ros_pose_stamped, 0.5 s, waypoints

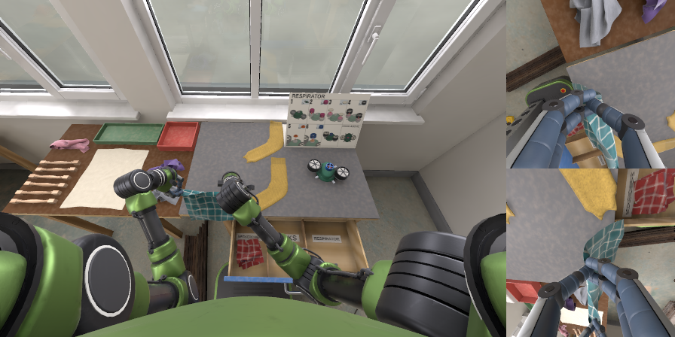R 418 105 923, 17 21 -96, -98 0 -18, 0, tips 0 -4 146, 12 2 147, -12 1 147. L 429 313 916, 8 -4 -100, 91 -41 9, 0, tips 0 2 143, 12 -1 146, -12 2 145. Base. Head 0 57. Camera 102 1 1601, 54 0 -84, 0 -100 0
right_pose: {position: {x: 0.4184, y: 0.1045, z: 0.9231}, orientation: {x: -0.706, y: 0.695, z: 0.012, w: 0.136}}
right_gripper: {position: 0.0000}
right_thumb: {thumb_x: 0.0000, thumb_y: -0.0043, thumb_z: 0.1457}
right_index: {index_x: 0.0115, index_y: 0.0018, index_z: 0.1470}
right_middle: {middle_x: -0.0115, middle_y: 0.0009, middle_z: 0.1468}
left_pose: {position: {x: 0.4290, y: 0.3131, z: 0.9158}, orientation: {x: 0.841, y: 0.540, z: 0.023, w: 0.038}}
left_gripper: {position: 0.0000}
left_thumb: {thumb_x: 0.0000, thumb_y: 0.0020, thumb_z: 0.1427}
left_index: {index_x: 0.0115, index_y: -0.0013, index_z: 0.1463}
left_middle: {middle_x: -0.0115, middle_y: 0.0020, middle_z: 0.1454}
base: {forward: 0.0000, left: 0.0000, turn_left: 0.000}
head: {pan: 0.002, tilt: 0.999}

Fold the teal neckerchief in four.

right_pose: {position: {x: 0.4510, y: 0.1038, z: 0.9106}, orientation: {x: -0.706, y: 0.695, z: 0.011, w: 0.133}}
right_gripper: {position: 0.0001}
right_thumb: {thumb_x: 0.0000, thumb_y: 0.0225, thumb_z: 0.1288}
right_index: {index_x: 0.0115, index_y: -0.0196, index_z: 0.1349}
right_middle: {middle_x: -0.0115, middle_y: -0.0200, middle_z: 0.1345}
left_pose: {position: {x: 0.4615, y: 0.3116, z: 0.9027}, orientation: {x: 0.856, y: 0.513, z: 0.029, w: 0.047}}
left_thumb: {thumb_x: 0.0000, thumb_y: -0.0186, thumb_z: 0.1296}
left_index: {index_x: 0.0115, index_y: 0.0174, index_z: 0.1356}
left_middle: {middle_x: -0.0115, middle_y: 0.0195, middle_z: 0.1351}
base: {forward: 0.0005, left: -0.0001, turn_left: 0.000}
